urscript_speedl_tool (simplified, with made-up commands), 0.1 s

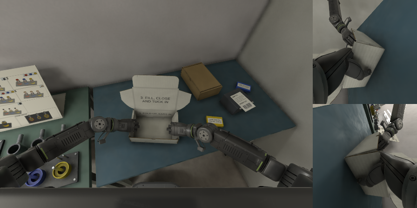R 93 684 291, -12 87 48, -99 -12 -3, 22, tips 12 18 105, 17 52 105, 3 54 105, -10 50 103, -24 51 92. L -126 679 307, 19 87 46, -98 12 16, 9, tips 16 -30 103, 18 -51 104, 3 -52 103, -10 -54 102, -24 -54 92. Base. Head 0 56. Camera 704, 0 83 56, 100 0 0

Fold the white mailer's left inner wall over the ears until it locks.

right: speedl(in_tool([0.000, 0.000, 0.000, 0.00, 0.00, 0.00]), a=5)
right: rq_move(236)
right: set_thumb([0.000, 0.000, 0.000])
right: set_index([0.000, 0.000, 0.000])
right: set_middle([0.000, 0.000, 0.000])
right: set_ring([0.000, 0.000, 0.000])
right: set_little([0.000, 0.000, 0.000])
left: speedl(in_tool([0.009, 0.002, 0.009, 0.00, 0.00, 0.00]), a=5)
left: rq_move(225)
left: set_thumb([0.000, 0.000, 0.000])
left: set_index([0.000, 0.000, 0.000])
left: set_middle([0.000, 0.012, 0.000])
left: set_ring([0.000, 0.000, 0.000])
left: set_little([0.000, 0.000, 0.000])
set_base([0.000, 0.000, 0.00])
set_head([0.00, 0.00])
